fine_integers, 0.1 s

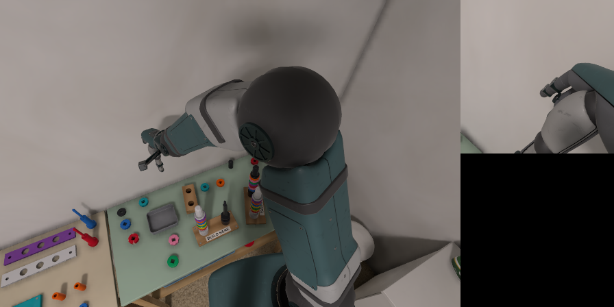R 497 358 474, 11 23 -97, 86 46 21, 72, tips 15 -12 123, 15 105 124, 6 43 74. Base. Camera 15 164 1046, 62 -8 -78, -12 -99 0
49721,35782,47384,-15675,-26724,-3960,7162,1523,-1220,12301,1500,10535,12379,615,4348,7415,0,0,0

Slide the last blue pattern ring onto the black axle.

49718,35795,45768,-15681,-26726,-3962,7141,1469,-1191,12307,1504,10612,12376,615,4347,7404,-7,0,3
